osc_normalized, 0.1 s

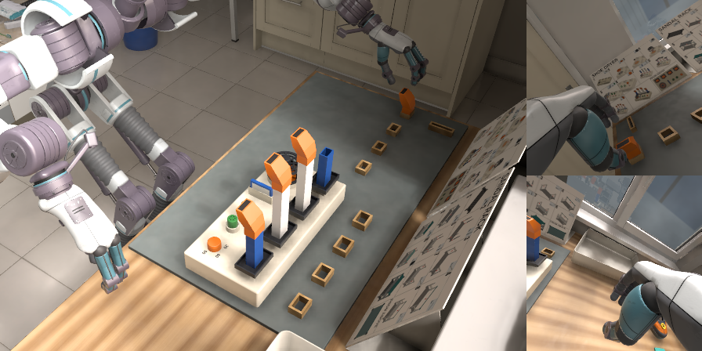R 642 -623 235, 0 0 -100, 97 -26 0, 45, tips 22 26 153, 30 90 155, 6 91 155. L 794 415 132, 39 -1 -92, -92 0 -39, 55, tips 21 -20 153, 34 -95 155, 9 -95 154. Base. Camera 1240 -1024 1077, -40 62 -68, 83 55 1

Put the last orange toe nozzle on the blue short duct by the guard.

[0.000, 0.000, 0.000, 0.000, 0.000, 0.000, 0.25, 0.000, 0.000, 0.000, 0.000, 0.000, 0.000, 0.000, 0.000, 0.000, 0.001, 0.000, -0.003, 0.000, 0.000, 0.000, 0.08, 0.000, 0.000, 0.000, 0.000, 0.000, 0.000, 0.000, 0.000, 0.000, 0.000, 0.000, 0.000]
